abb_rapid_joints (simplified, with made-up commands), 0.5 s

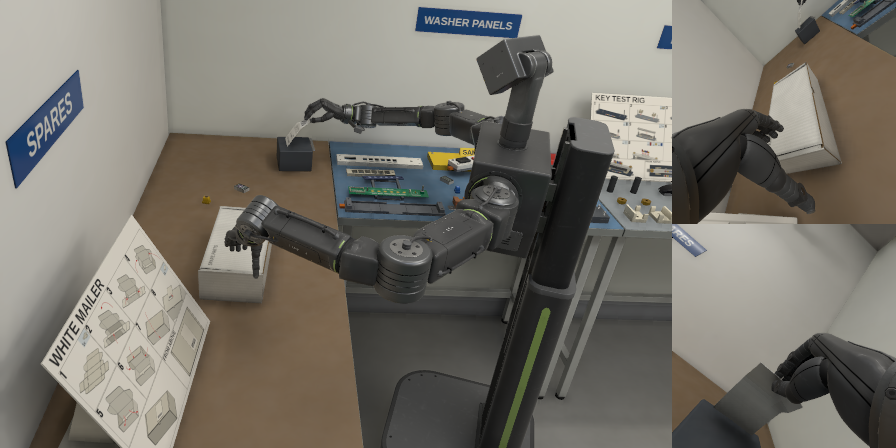R joints 68 62 -79 54 25 40 60, 680 -449 967, 78 37 -51, 46 22 86, 0, tips 13 33 104, 17 43 105, 4 43 105, -10 41 102, -23 40 91. L joints 91 69 -90 85 116 -58 -41, 557 341 938, 4 -5 -100, -64 77 -7, 81, tips 13 10 103, 18 -90 104, 3 -89 105, -11 -90 102, -24 -88 86. Torso joints 642. Base. Camera 129 1381 1709, 19 -84 -51, -96 -27 8
T_ROB_R: MoveAbsJ [67.6,62.5,-79.0,53.5,25.2,39.9,59.8], v10, fine, tool0;
T_ROB_R: g_MoveTo 0.0;
T_ROB_R: Set_thumb [12.7,33.0,104.0];
T_ROB_R: Set_index [17.4,42.8,104.8];
T_ROB_R: Set_middle [3.8,42.7,105.2];
T_ROB_R: Set_ring [-10.2,41.0,102.3];
T_ROB_R: Set_little [-23.1,39.9,91.3];
T_ROB_L: MoveAbsJ [91.1,69.1,-90.2,85.4,116.0,-57.9,-41.3], v10, fine, tool0;
T_ROB_L: g_MoveTo 80.6;
T_ROB_L: Set_thumb [12.8,10.3,103.3];
T_ROB_L: Set_index [18.1,-89.7,103.6];
T_ROB_L: Set_middle [3.2,-89.4,105.3];
T_ROB_L: Set_ring [-11.0,-90.4,102.4];
T_ROB_L: Set_little [-23.6,-87.7,85.9];
Set_torso [641.9];
Set_base [0.0,0.0,0.0];

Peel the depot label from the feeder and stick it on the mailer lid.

T_ROB_R: MoveAbsJ [71.4,64.9,-79.6,57.2,22.8,37.0,63.5], v80, fine, tool0;
T_ROB_R: Set_thumb [12.9,36.4,103.0];
T_ROB_R: Set_index [17.1,39.3,103.5];
T_ROB_R: Set_middle [3.1,41.1,104.4];
T_ROB_R: Set_ring [-10.8,40.2,101.5];
T_ROB_R: Set_little [-23.2,40.0,91.3];
T_ROB_L: Set_thumb [12.8,10.4,103.4];
T_ROB_L: Set_index [18.1,-89.6,103.7];
T_ROB_L: Set_middle [3.1,-89.6,105.3];
T_ROB_L: Set_ring [-10.9,-90.4,102.4];
T_ROB_L: Set_little [-23.6,-87.9,85.8];
Set_base [0.0,0.2,0.0];
